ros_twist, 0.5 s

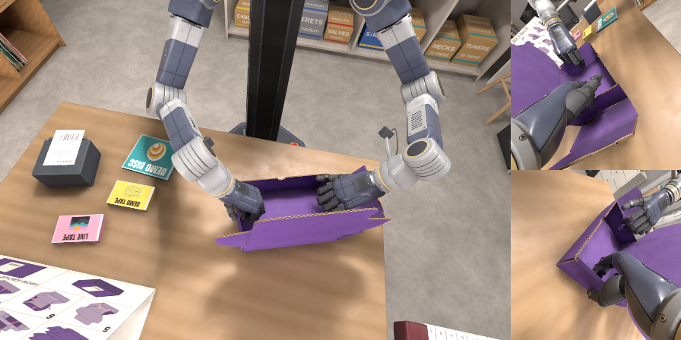R 529 -112 802, 29 -10 -95, -10 99 -13, 25, tips 16 31 124, 24 72 125, 6 69 125, -9 41 63, -22 39 57. L 495 140 813, 1 -2 -100, -10 99 -2, 0, tips 64 -96 80, 23 -68 100, 5 -70 103, -13 -64 99, -30 -58 85. Base. Camera 786 -120 1475, -50 6 -86, 3 100 5

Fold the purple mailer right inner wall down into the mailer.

right_twist: {linear: {x: -0.001, y: -0.007, z: 0.001}, angular: {x: 0.01, y: 0.01, z: 0.00}}
right_gripper: {position: 0.008}
right_thumb: {thumb_x: 0.000, thumb_y: 0.002, thumb_z: -0.001}
right_index: {index_x: 0.000, index_y: -0.003, index_z: -0.001}
right_middle: {middle_x: 0.000, middle_y: -0.003, middle_z: 0.000}
right_ring: {ring_x: 0.000, ring_y: 0.000, ring_z: 0.000}
right_little: {little_x: 0.000, little_y: 0.000, little_z: 0.000}
left_twist: {linear: {x: 0.000, y: 0.001, z: 0.000}, angular: {x: 0.00, y: 0.00, z: 0.00}}
left_gripper: {position: 0.000}
left_thumb: {thumb_x: 0.000, thumb_y: 0.000, thumb_z: 0.000}
left_index: {index_x: -0.002, index_y: 0.000, index_z: -0.004}
left_middle: {middle_x: 0.000, middle_y: 0.000, middle_z: 0.000}
left_ring: {ring_x: 0.001, ring_y: 0.000, ring_z: -0.002}
left_little: {little_x: 0.000, little_y: 0.000, little_z: 0.000}
cmd_vel: {linear: {x: 0.000, y: 0.000}, angular: {z: 0.000}}
